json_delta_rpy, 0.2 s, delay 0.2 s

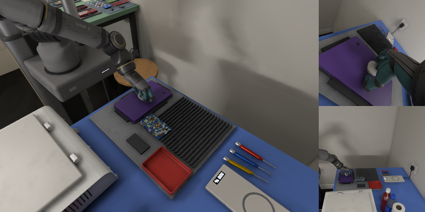R 413 102 21, 0 0 -100, 100 -5 0, 26, tips 13 13 90, 13 67 91, 5 37 61. Base. Camera 807 -229 501, -48 51 -71, 75 67 -3

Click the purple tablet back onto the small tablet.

{"arm": {"position": {"x": 0.4, "y": 0.1, "z": 6.5}, "grip": 0.34, "index": {"index_x": 0.6, "index_y": -0.1, "index_z": 1.0}}}
